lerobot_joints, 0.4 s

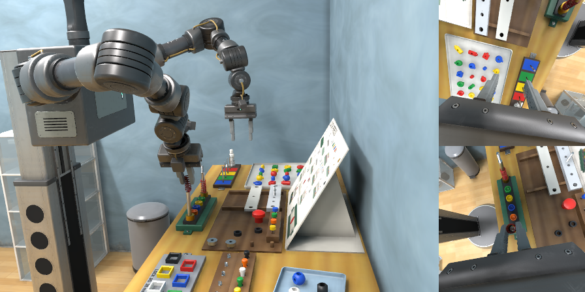R joints 100 37 -120 133 -36 -9 -94, 383 -109 147, 0 50 -86, 100 0 0, 17. L joints 114 35 -125 112 -64 10 -107, 493 278 182, 0 0 -100, -100 0 0, 54. Torso joints 728. Base. Camera 687 -1191 502, -18 96 -23, 98 17 -6
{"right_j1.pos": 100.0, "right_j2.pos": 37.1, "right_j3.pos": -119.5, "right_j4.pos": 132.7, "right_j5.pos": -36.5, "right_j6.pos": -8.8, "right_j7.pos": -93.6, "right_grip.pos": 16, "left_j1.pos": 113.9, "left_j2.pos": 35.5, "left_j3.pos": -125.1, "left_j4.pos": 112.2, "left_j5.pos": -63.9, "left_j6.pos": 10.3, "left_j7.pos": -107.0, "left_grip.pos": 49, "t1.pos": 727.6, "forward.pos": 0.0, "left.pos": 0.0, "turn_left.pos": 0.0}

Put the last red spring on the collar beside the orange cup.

{"right_j1.pos": 91.0, "right_j2.pos": 35.9, "right_j3.pos": -122.8, "right_j4.pos": 127.0, "right_j5.pos": -31.8, "right_j6.pos": -13.6, "right_j7.pos": -102.3, "right_grip.pos": 0, "left_j1.pos": 113.9, "left_j2.pos": 35.5, "left_j3.pos": -125.4, "left_j4.pos": 112.1, "left_j5.pos": -63.6, "left_j6.pos": 10.3, "left_j7.pos": -107.1, "left_grip.pos": 49, "t1.pos": 728.2, "forward.pos": 0.0, "left.pos": 0.0, "turn_left.pos": 0.0}
